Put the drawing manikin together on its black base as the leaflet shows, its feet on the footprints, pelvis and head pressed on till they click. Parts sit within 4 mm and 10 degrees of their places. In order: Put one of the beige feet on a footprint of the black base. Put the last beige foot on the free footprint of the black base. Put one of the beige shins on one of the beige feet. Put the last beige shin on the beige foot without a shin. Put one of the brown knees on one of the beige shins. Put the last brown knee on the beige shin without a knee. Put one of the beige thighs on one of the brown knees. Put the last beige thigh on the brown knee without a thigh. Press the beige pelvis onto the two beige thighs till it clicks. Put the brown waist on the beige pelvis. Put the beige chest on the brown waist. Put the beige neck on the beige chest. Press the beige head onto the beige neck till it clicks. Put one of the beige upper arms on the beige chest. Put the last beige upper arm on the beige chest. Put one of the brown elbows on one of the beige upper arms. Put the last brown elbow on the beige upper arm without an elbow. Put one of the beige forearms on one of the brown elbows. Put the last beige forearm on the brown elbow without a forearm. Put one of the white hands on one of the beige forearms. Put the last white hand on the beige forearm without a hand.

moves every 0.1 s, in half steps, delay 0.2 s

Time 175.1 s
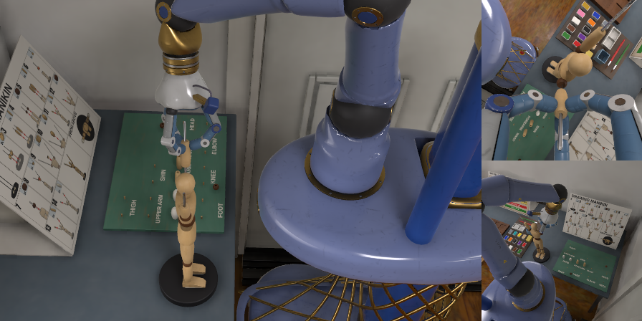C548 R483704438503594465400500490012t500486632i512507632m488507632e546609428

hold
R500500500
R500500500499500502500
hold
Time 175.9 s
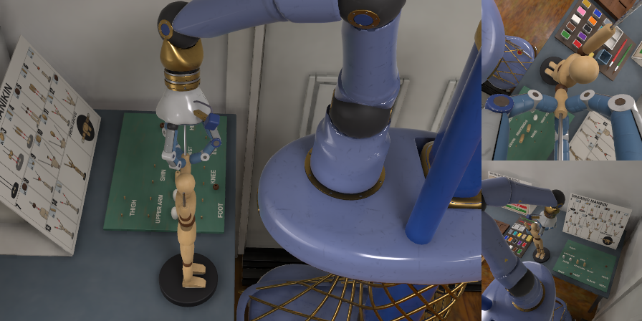C548 R483708437502594465400499491012t500486632i512507632m488507632e546609428

Rt500498500i501501500m499501500
Rt500498500i502501500m498501500
Rt500497500i502501500m498501500
Ri502501500m498501500
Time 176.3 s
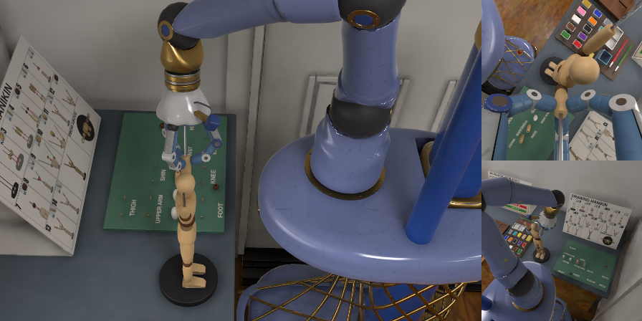C548 R483708437502594465400499491015t500484632i513507632m487507632e546609428

R499494502i503501500m497501500
R498476508i502501500m498501500e508500497
R499454517m498501500
R498430528
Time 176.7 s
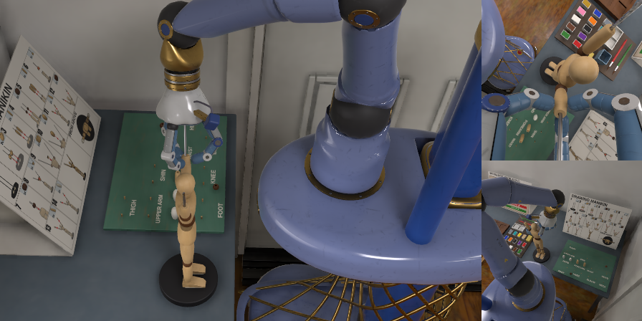C548 R483706438502594465400499490020t500481632i515508632m485509632e546609428

R499412537
R498408547501500498500
R495424559
R488474574504494500500
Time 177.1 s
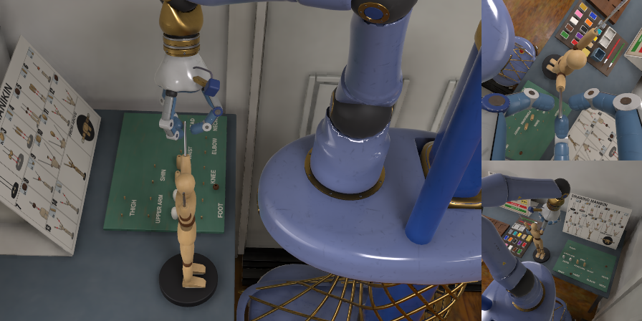C548 R483689445502594465400499491021t500481632i516509632m484509632e551608430

R486526584508488502500e471488568
R482560582510486502500e456496552
R483576576512488503500e433512516
R483584571512490503500e416524490
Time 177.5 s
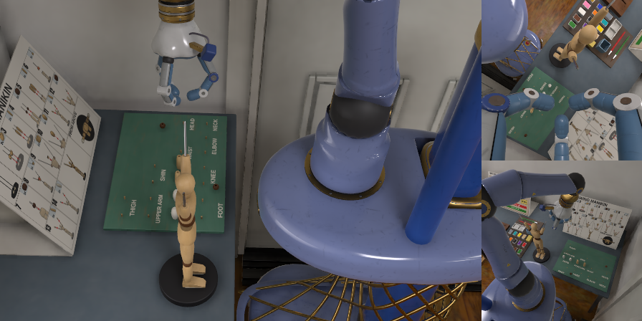C548 R480691461503595469401498484021t500481632i516509632m484509632e544606441

R483586571510490502500e410534489
R484586574509490504500e410538498
R484584572511490505500
R484584572511490505500
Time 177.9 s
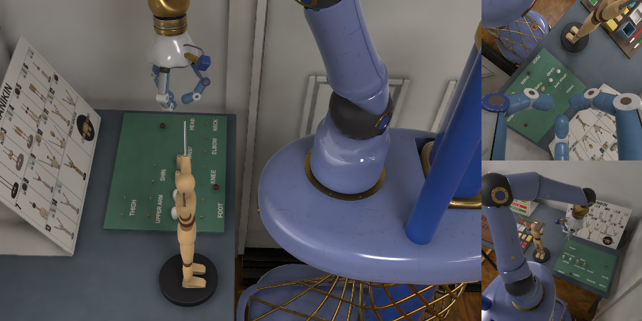C548 R476709476504597475403498476021t500481632i516509632m484509632e526613440

R484584572510490502500
R484584572510490502500e424550527
R485584570511490505500e430552532
R485584570511488505500e437554537
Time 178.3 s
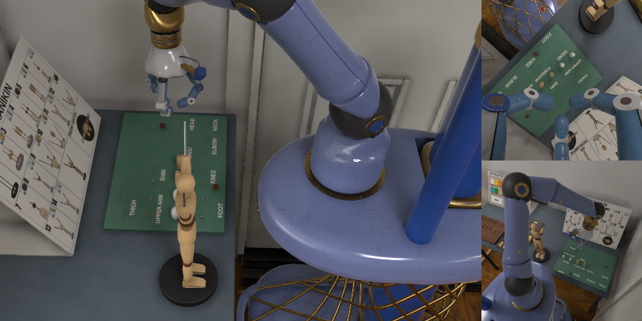C548 R472727491504598481405498469021t500481632i516509632m484509632e509622445

R484586572509488504500e439558542
R484584572509490504500
R484586572512490503500
R484584572512490503500
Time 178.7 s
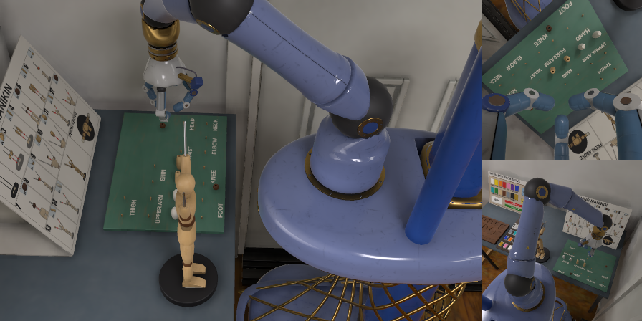C548 R469744506503599487408498461021t500481632i516509632m484509632e496634454

R484584572509490504500
R484584572509490504500e467568553
R485584570511490505500e470570550
R485582566511490505500e477568551
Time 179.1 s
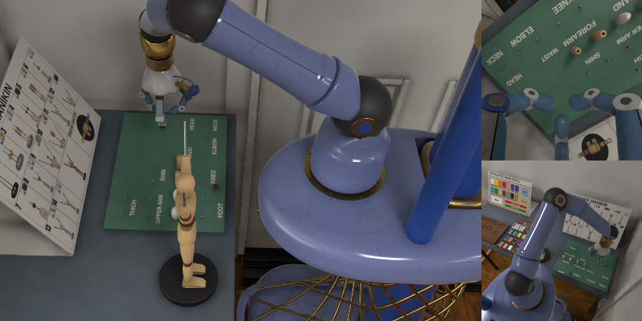C548 R465762521503600493411499455021t500481632i516509632m484509632e487648465

R487576562509490504500e484564550
R490560550507492503500e490552537
R493540534505494503500
R497520516
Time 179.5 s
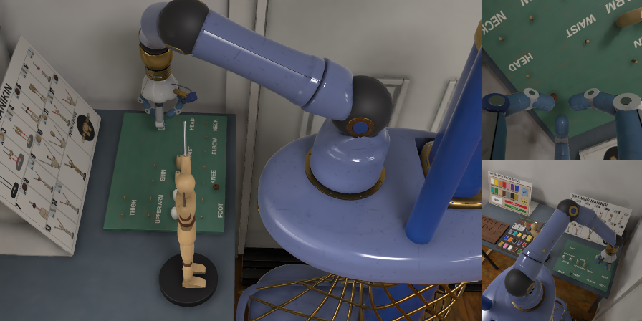C548 R462777533501600499414500449021t500481632i516509632m484509632e483662475

R499508506
hold
hold
R500502500
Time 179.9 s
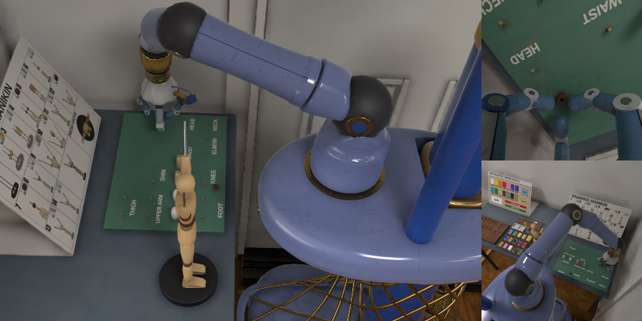C548 R462780535500600500415500447021t500481632i516509632m484509632e483664477

R501512498
R501522498
R500524500
R500522500
hold
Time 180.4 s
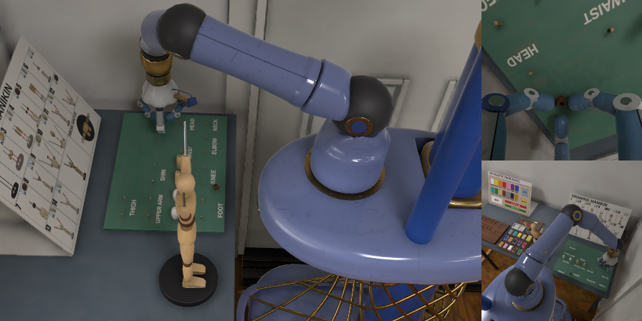C548 R462783535500600500415500448021t500481632i516509632m484509632e482667477

R500504500
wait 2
Rt500505500i496498500m504498500
hold
Ri496498500m504498500
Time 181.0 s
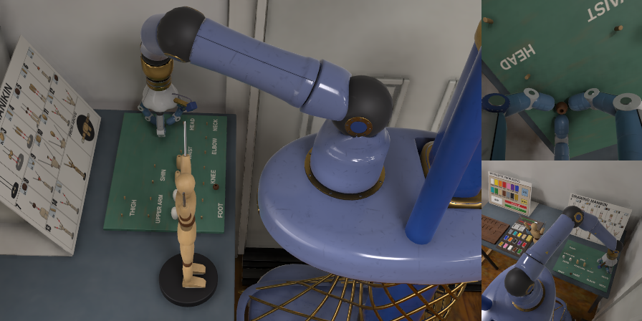C548 R462785535500600500415500448021t500481632i516509632m484509632e482668478

Rt500504501i496498500m504498500
Ri496498500m504498500
Rt500501500i496498500m504498500
Rt500500498i498499498m502499498
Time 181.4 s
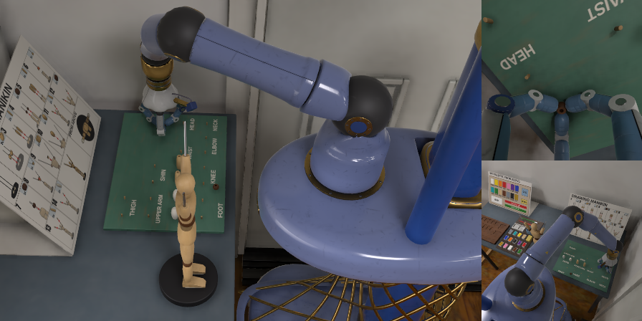C548 R462785535500600500415500448011t500487633i511507633m488507633e482668478

Rt500502497i495497496m505497496
Rt500505496i493496494m507496494
Ri494497495m506496495
hold
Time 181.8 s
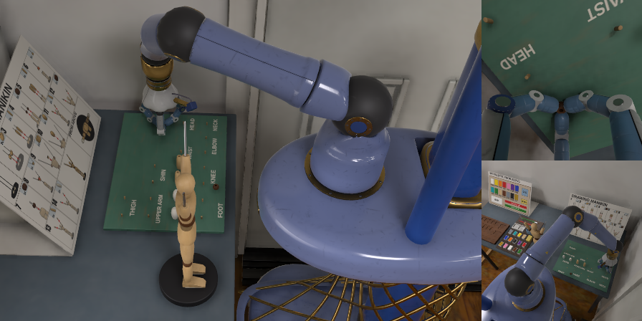C548 R462785535500600500415500448009t500487632i510506632m489506632e482668478

R500490500
R500472500t500504498
R499448488i495497497m505497496
R498430471502500501500t500503499i497498498m504498497e508446459
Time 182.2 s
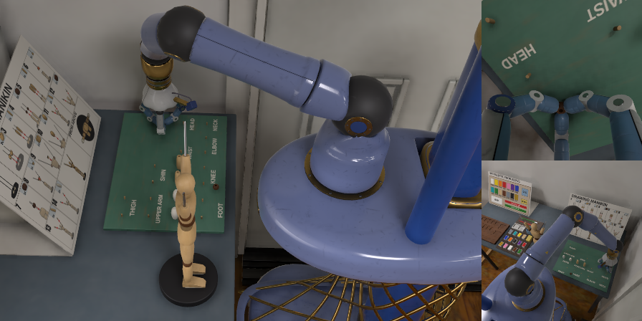C548 R462783535500600500415500447009t500487632i510506632m489506632e482666478

R497422450504498500500t500503498i496498497e509438438
R492422430505494498500i495497497m505497496e513434418
R491424419506492496500t500504498i495497496m506496496e518436409
R493428411506492496500i494496496e525440403
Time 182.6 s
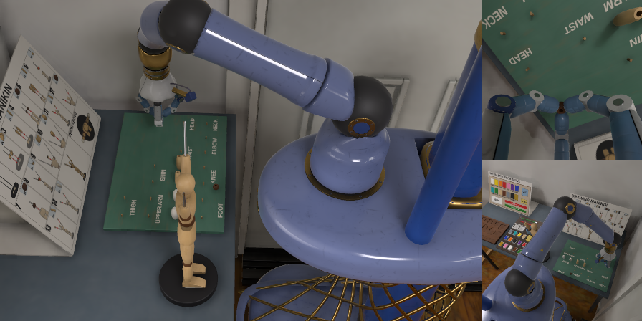C548 R461767526500600503416501446009t500487632i510506632m489506632e485653466

R491430410506492496500e533444405
R491430410506492496500t500504497e539450406
R491428410506494496500m506496495e544456408
R491428410506494496500e549460412
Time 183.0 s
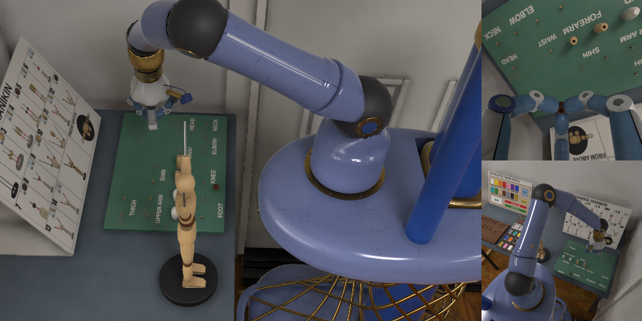C548 R459752508501600508419505441009t500487632i510506632m489506632e492640446

R491430410506492496500e554464417
R491430410506492496500
R490430412508492497500
R493430411508494497500
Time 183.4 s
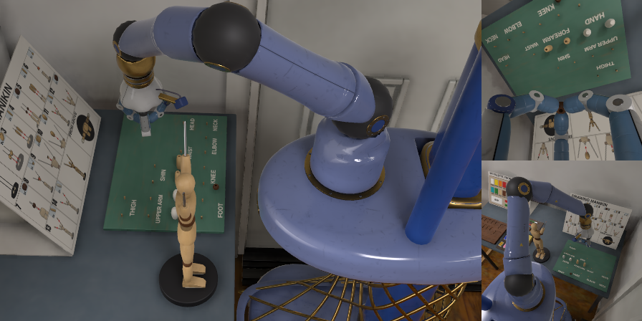C548 R458737489501599513423509437009t500487632i510505632m489506632e504632429

R493430411506494496500e559484439
R491428410506492496500e557490443
R490428412508492497500
R490430412508492497500
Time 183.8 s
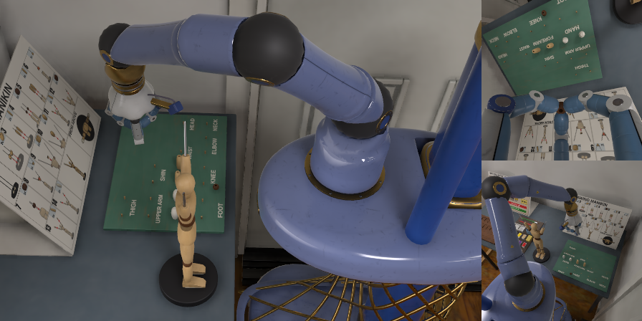C548 R457722470502598519426514434009t500487632i510505632m489506632e517627417

R490430412508492497500
R488430411506494496500e539500467
R491428410506494496500e534504469
R492428408508492497500e530506474
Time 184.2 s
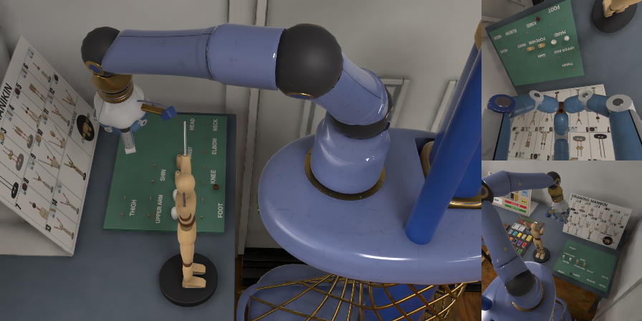C548 R455707452502597524430518431009t500487632i510505632m489506632e528626409

R501432408508492497500e531504477
R514438407508492497500e535502476
R533446409506494496500e545498479
R552456412505496498500e557494482
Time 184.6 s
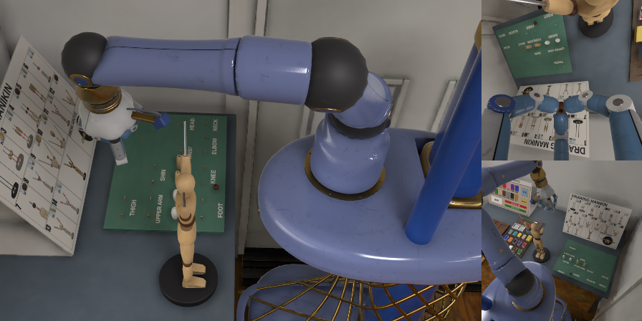C548 R456693433502596529434523428009t500487632i510505632m489506632e535626404

R565466416503496499500e568492485
R577474419503496499500
R583482426503498497500
R583486430503498497500
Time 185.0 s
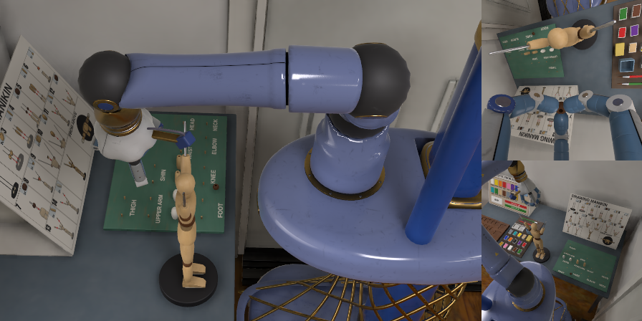C548 R469686415501595532437526427009t500487632i510505632m489506632e550624401

R570496444502498496500e556502493
R550508463
R529512480501500498500
hold
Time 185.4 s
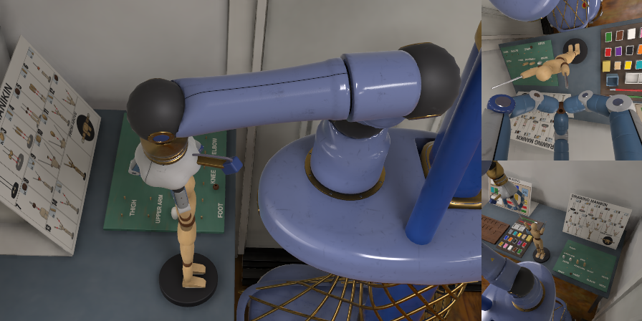C548 R484685404501594534438527426009t500487632i510505632m489506632e562624400

hold
hold
R500508504
R501516507502500501500
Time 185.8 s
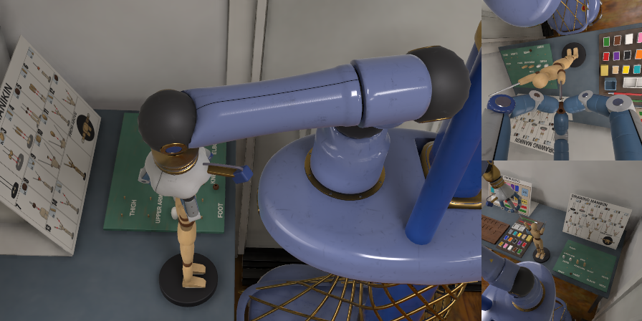C548 R485686403502594534438528426009t500487632i510505632m489506632e564624400

R500520509
R500520509
R501528512
R500538513
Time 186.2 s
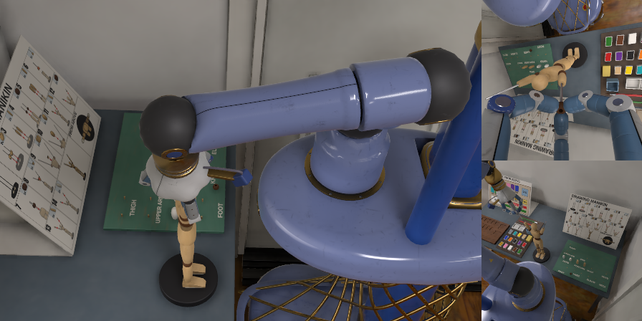C548 R485689405502594535438528427009t500487632i510505632m489506632e564625400

R501550518
R500554520e498512486
R501546518
R499530511
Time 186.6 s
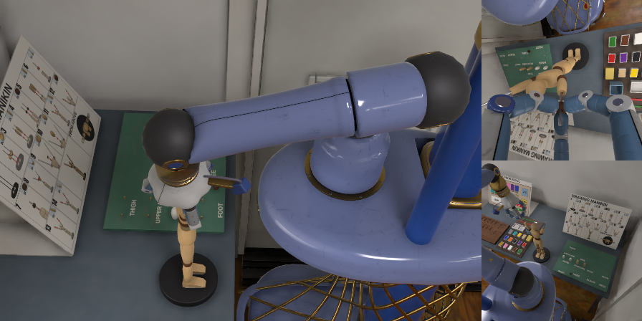C548 R485699408502594535438528427009t500487632i510505632m489506632e564626398

R499514506
hold
hold
hold
